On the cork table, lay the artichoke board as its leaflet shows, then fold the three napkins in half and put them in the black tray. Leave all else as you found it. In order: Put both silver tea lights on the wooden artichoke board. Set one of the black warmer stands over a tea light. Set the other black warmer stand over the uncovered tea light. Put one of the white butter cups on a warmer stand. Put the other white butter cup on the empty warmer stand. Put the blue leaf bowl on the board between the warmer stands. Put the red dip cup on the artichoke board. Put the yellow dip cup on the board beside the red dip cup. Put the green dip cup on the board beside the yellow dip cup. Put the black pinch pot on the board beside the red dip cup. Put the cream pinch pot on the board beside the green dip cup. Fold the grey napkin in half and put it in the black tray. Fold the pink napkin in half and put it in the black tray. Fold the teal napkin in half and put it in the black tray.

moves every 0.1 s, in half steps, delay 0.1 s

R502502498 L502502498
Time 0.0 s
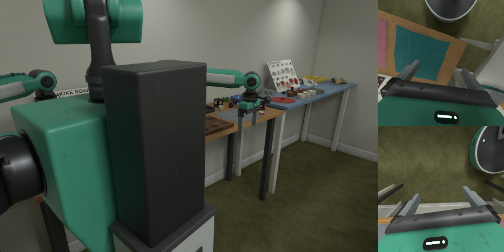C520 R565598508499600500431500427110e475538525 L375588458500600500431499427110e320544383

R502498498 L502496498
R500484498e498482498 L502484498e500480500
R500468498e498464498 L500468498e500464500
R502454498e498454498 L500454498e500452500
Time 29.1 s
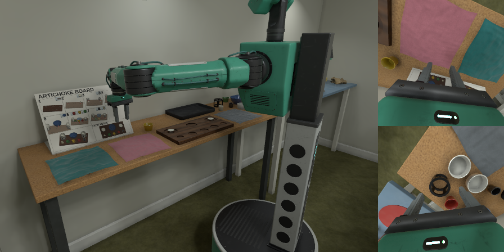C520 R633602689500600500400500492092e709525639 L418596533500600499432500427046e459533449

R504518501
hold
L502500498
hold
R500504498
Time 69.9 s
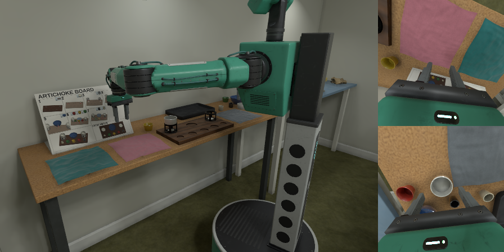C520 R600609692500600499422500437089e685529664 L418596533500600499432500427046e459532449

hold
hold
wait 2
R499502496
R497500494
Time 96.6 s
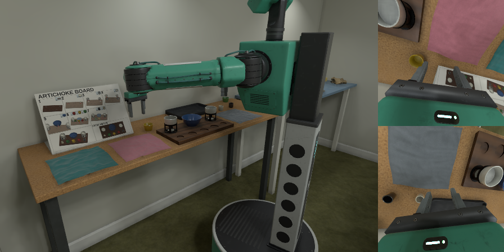C520 R561595658493598482448481417049e658535679 L431598562500600500429500430067e454535472

R579502567507522495505 L518504538500502500500
R579500567509522495500 L518504538
R579500567509522495506 L518506540502504500505
R581500568507522495500 L518506538
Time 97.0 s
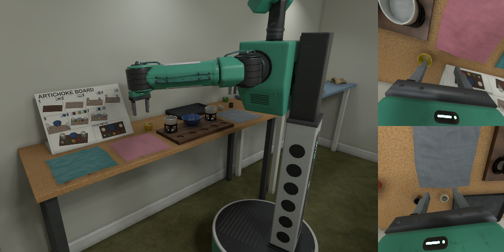C520 R578595673495599488435488425059e674531672 L435599571500600499428500431071e454536480

R581500566507520495505 L520506537
R581500566507518495500 L520508535500502502500
R581500566507518495505e540492470 L517512534e502498540
R581500566507518495500e534496472 L513520528
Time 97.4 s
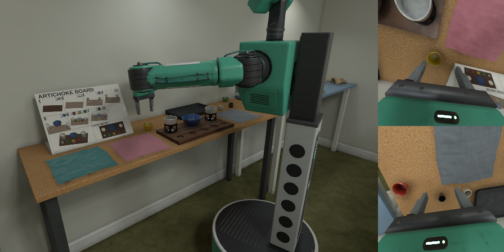C520 R595595688497600494424493435070e686527664 L439600579500600500426500432076e454537487

R579500567508516497500e532496473 L509526521
R581500564506514497500 L508530511500502500500
R579502563504512497500 L505530503
R571522556504508497500 L502528500
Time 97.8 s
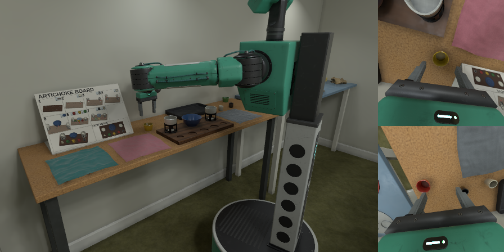C520 R612595703499600498417498445075e693526658 L441605584500600500426499433076e455538492

R558544548 L500524498
R537562529 L500522498
R514566510 L500518498
R502556498 L500514498
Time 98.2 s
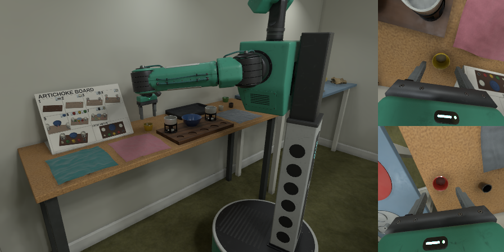C520 R624603713499600500415499448075e695524656 L441610585499600500425499433076e455541493

R499538496 L500512498
R501518496
hold
hold
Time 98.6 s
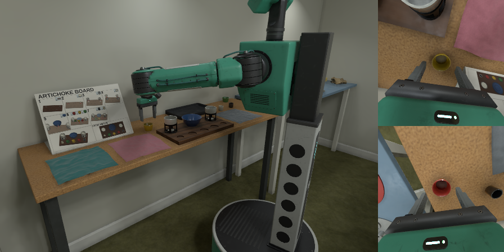C520 R624611713500600500415500447075e693525658 L441612585500600500425500433076e455542493

R500500498
hold
R497500496
L499500496
hold
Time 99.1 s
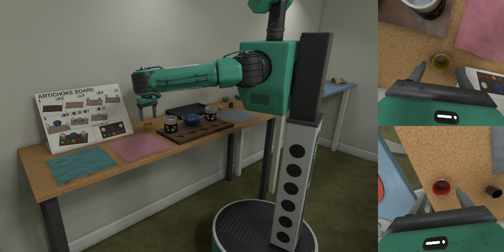C520 R624611713500600500415500448075e693525658 L441612585500600500425499433076e455542493

R499500496
L501502496
hold
R500508498500500500497 L502508498500500500497
R502520498 L500520498
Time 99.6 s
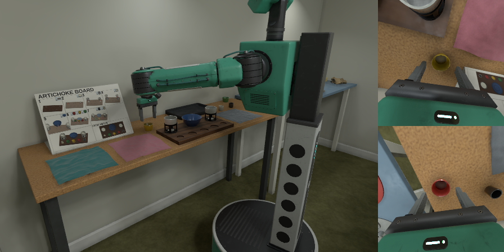C520 R623611713500600500415500447075e693525658 L441612584499600500425499433076e455542493

R502532498 L500534498
R501542496 L500544498
R499542496 L498544498
R500532498 L500534498
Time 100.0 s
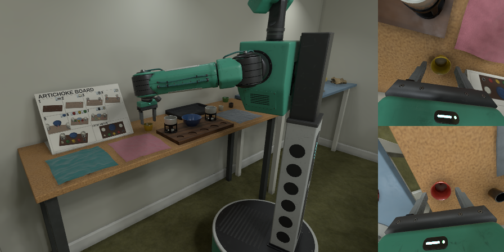C520 R623617712500600500415499448072e691525660 L441618585500600500425499433073e456545494

R502520498502500500497 L499520496500500500497
L499508496
hold
hold
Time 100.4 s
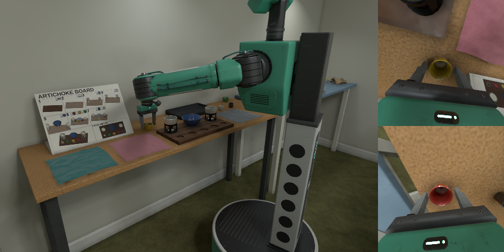C520 R624622712500600500415500448069e690526661 L441623585500600499425499433070e456548495

R500500498500500500497 L500500498502500500497
hold
R500500498500500500497 L502502498500500500497
L502502498
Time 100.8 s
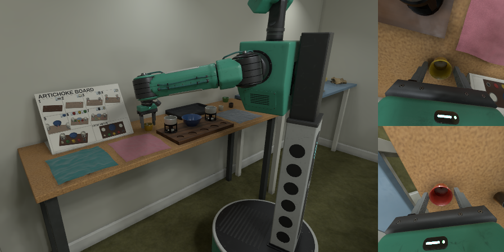C520 R623622712500600500415500448066e690526661 L441623585500600500425500433067e456548494

R500500498500500500497 L500502498500500500497
L500500498
R500500498500500500497 L502500498500500500497
hold
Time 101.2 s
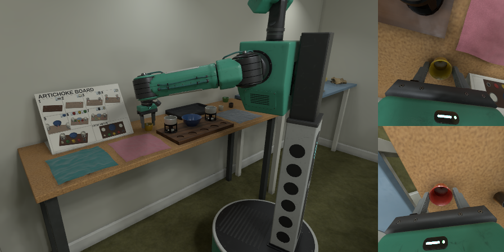C520 R623622712500600500415500448060e690526661 L441623585500600500425500433061e456548494

R502500498500500500497 L500500498500500500497
hold
R502500498500500500497 L500502498502500500497
L502502498502500500497
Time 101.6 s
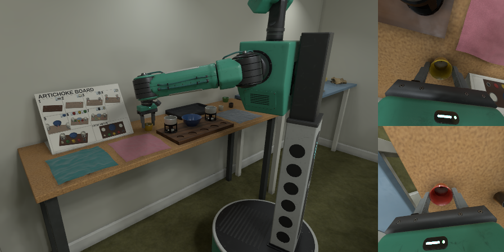C520 R623622713500600500415500448056e690526661 L441623585500600500425500433057e456548494

R500500498500500500497 L501502496500500500500
L501502496500500500497
hold
hold
R499484496
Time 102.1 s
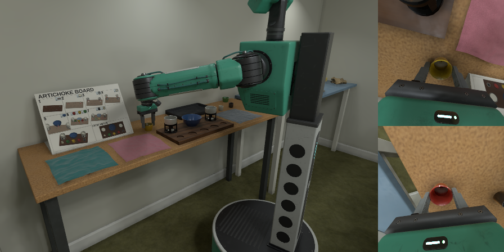C520 R623622713500600499415500448056e690526661 L441623585500600500425500433057e456548494

R499466496
R502446498e518500485
R499432494 Le499492506
R492418487
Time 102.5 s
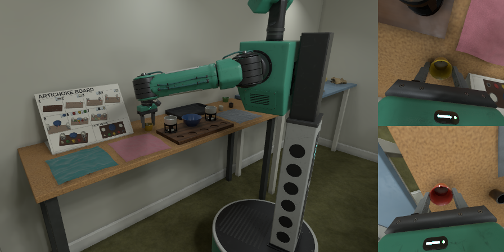C520 R623616712500600500415500447056e692525659 L441623585500600500425500433057e456548494

R480416473500498500500
R464430453
R449450435500498500500
R440470424500498500500
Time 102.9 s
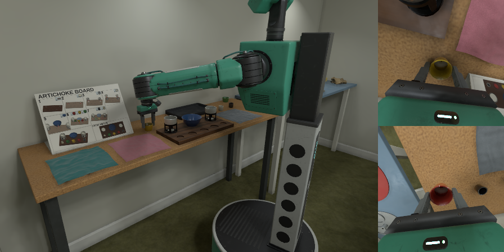C520 R619600707500600500415500447056e695524656 L441623584500600500425500433057e456547494

R435486419500498500500
R435494417500498500500
R435494417
R437492419500496500500
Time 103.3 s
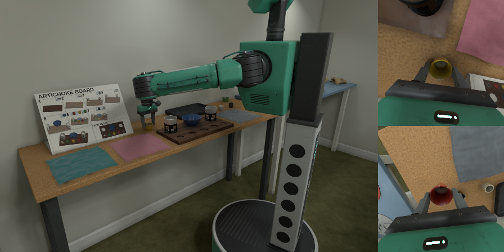C520 R606595691500600500416500446056e693525658 L441623584500600500425500433057e456547494

R437494419
R435494417498496500500
R435494417
R435492417500498502500
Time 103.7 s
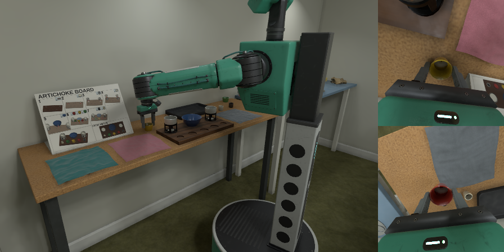C520 R593594674500600500417500444056e685527665 L441623584500600500425500433057e456547494

R436494417500496502500
R436494415
R436494417500496500500e410518546
R438494414e402512544
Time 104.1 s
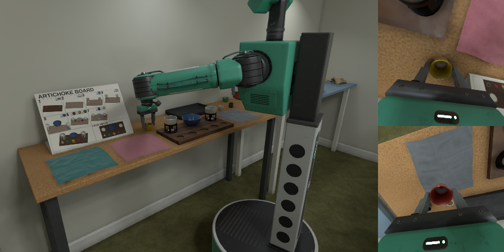C520 R578592655500600500419500442056e667533676 L441623584500600500425500433057e456547494

R440494414500496500500
R444498412
R443498410498496500500
R445498409
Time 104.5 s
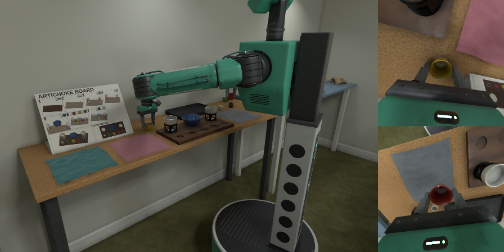C520 R567591640500600500420500440056e650536681 L441623584500600500425500433057e456547494

R447498407500498500500
R449500407500498500500e369516506
R451502406500496502500e368508496
R451502408e366512484
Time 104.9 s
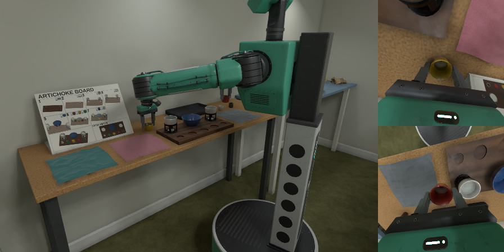C520 R555591618500600500421500438056e617540684 L441623584500600500425500433057e456547494

R453500408500498500500e369512478
R453500406498498500500
R453504406
R454516410500498500500
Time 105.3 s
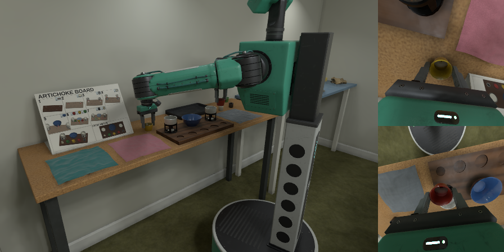C520 R546590602500600500422500437056e596543680 L441623584500600500425500433057e456547494

R459532419500498500500
R473558441
R485582468
R496586490
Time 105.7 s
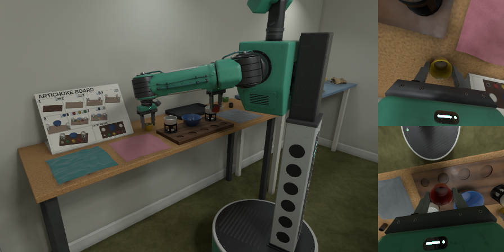C520 R537597585500600500423500436056e576549670 L441623584500600500425500433057e456547494

R502574498
R502556500e510520500
R502540500
R502520500
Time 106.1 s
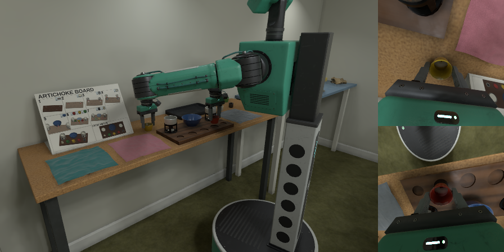C520 R537612584500600500423500436056e577558668 L441623584500600500425500433057e456547494

hold
hold
hold
R502502500
R502506500
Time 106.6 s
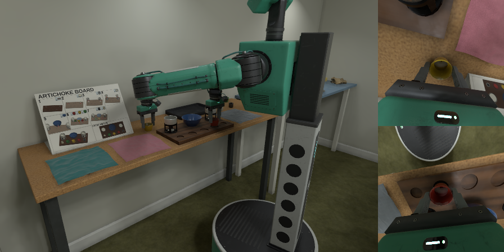C520 R537615584500600500423500436056e577559668 L441623584500600500425500433057e456547494

R504510497
R504514497
R504514499
R502512500
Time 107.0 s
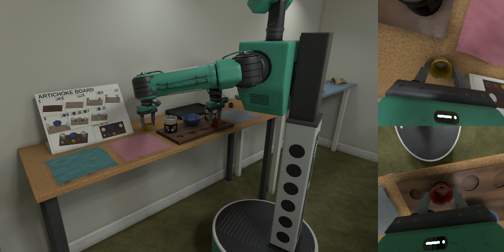C520 R537617584500600500423500436056e577560667 L441623584500600500425500433057e456547494

R502510500
hold
R502504500
hold
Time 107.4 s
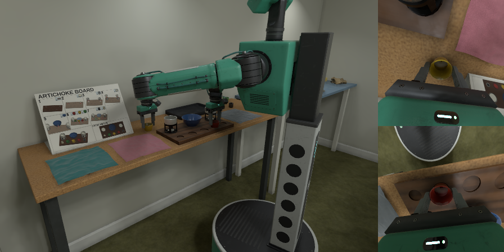C520 R537618584500600500423500436056e578561667 L441623584500600500425500433057e456547494

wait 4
R504502499
hold
hold
hold
R502502500500500500512
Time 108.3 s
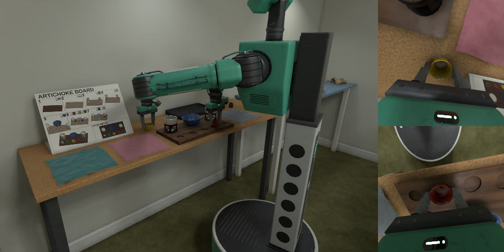C520 R537618584500600500423500436056e578561667 L441623584500600500425500433057e456547494

hold
hold
hold
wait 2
R502486500
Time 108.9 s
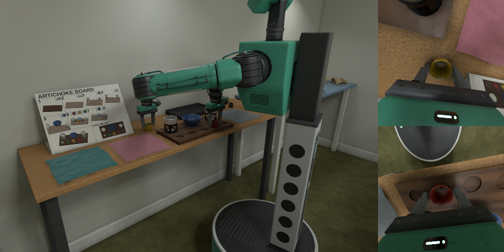C520 R537618584500600500423500436068e578561667 L441623584500600500425500433057e456547494

R502470500
R502450500
R502434500
R501418504
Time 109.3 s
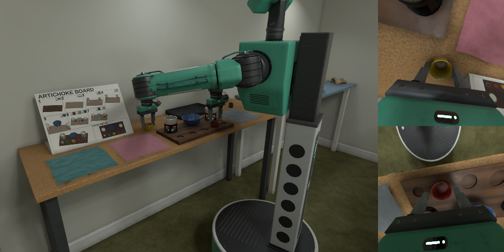C520 R537609584500600500423500436068e577556668 L441623584500600500425500433057e456547494

R504414516e500440516
R515434544
R525460573
R533484592
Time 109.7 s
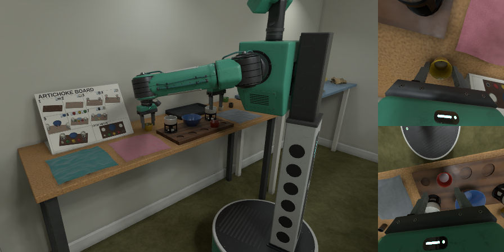C520 R539595590500600500423500436068e579548672 L441623584500600500425500433057e456547494

R531496596
R531502596502500502500
R531502598
R531502598504502501500
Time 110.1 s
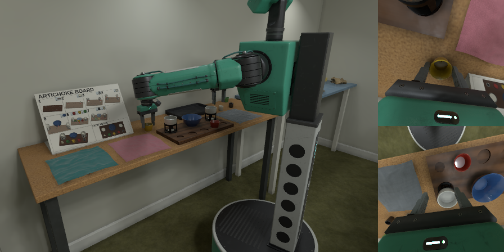C520 R545594610499600500423499436068e602544681 L441623584500600500425500433057e456547494

R529502599504502501503
R529504597505502503500e602476506
R529504599507502503500
R529502599507502503500
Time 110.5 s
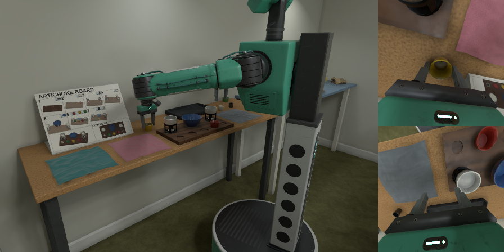C520 R551594631497600503422500437071e626540684 L441623584500600500425500433057e456547494

R529502599507502505500
R529504597507502505500
R527504597507502503500
R528504599507504503500
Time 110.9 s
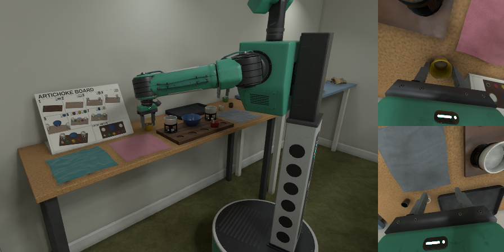C520 R557595652494600507421500438071e645537683 L441623584500600500425500433057e456547494

R527504597507504505503
R527506597507502505500
R527506597507502505500
R527504597507502505500
